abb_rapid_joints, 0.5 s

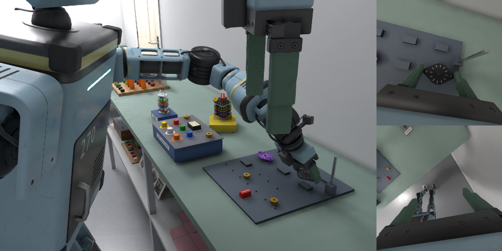R joints -3 139 35 99 137 -90 32, 397 -312 442, 0 0 -100, 0 -100 0, 110. L joints 100 21 -108 75 -121 67 91, 634 168 62, 46 20 -87, 40 -91 0, 74. Torso joints 490. Base. Camera 325 -639 547, -3 93 -37, 100 2 -4
T_ROB_R: MoveAbsJ [-2.6,138.9,34.8,99.2,137.1,-90.3,32.0], vmax, fine, tool0;
T_ROB_R: g_MoveTo 110.0;
T_ROB_L: MoveAbsJ [99.7,20.9,-108.2,74.9,-121.1,66.6,90.6], vmax, fine, tool0;
T_ROB_L: g_MoveTo 73.6;
Set_torso [490.2];
Set_base [0.0,0.0,0.0];

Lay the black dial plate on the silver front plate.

T_ROB_L: MoveAbsJ [101.0,21.5,-107.6,76.2,-120.3,68.0,90.2], vmax, fine, tool0;
T_ROB_L: g_MoveTo 69.5;
Set_base [-0.1,0.0,0.0];
